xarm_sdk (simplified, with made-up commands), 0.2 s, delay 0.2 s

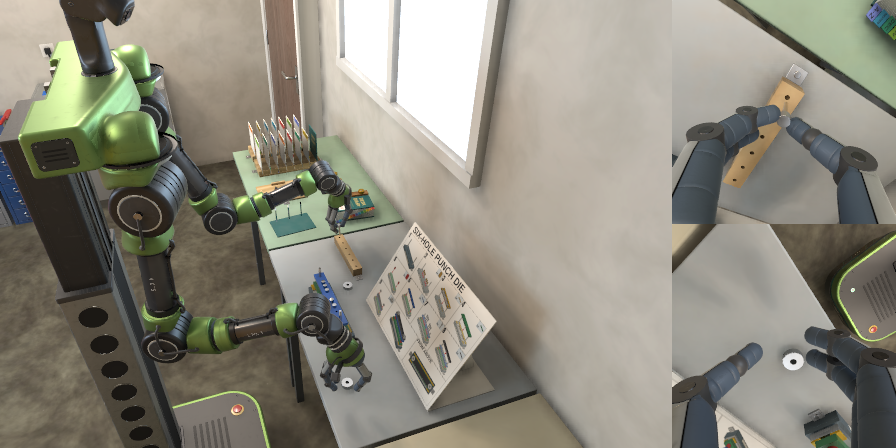R 422 -357 892, 0 0 -100, -85 52 0, 38, tips 0 -28 145, 12 27 146, -12 27 146. L 622 266 912, 0 0 -100, 90 43 0, 15, tips 0 11 145, 12 -12 145, -12 -30 147. Base. Camera 167 -1119 1935, 25 78 -57, 95 -32 -2
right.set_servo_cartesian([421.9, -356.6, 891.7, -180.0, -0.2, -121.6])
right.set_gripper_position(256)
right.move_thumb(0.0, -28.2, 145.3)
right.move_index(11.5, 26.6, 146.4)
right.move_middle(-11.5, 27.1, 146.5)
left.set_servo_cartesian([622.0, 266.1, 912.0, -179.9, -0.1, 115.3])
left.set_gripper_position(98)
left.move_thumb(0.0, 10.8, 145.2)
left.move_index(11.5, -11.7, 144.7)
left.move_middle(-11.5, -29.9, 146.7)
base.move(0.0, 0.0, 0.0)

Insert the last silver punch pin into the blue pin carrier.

right.set_servo_cartesian([422.0, -356.5, 891.6, -180.0, -0.2, -121.6])
right.set_gripper_position(258)
right.move_thumb(0.0, -28.3, 145.3)
right.move_index(11.5, 26.7, 146.3)
right.move_middle(-11.5, 27.2, 146.4)
left.set_servo_cartesian([596.4, 194.8, 950.0, -179.8, -0.1, 115.3])
left.set_gripper_position(0)
left.move_thumb(0.0, 7.6, 143.8)
left.move_index(11.5, -8.7, 143.7)
left.move_middle(-11.5, -29.7, 146.6)
base.move(-0.1, 0.0, 0.0)
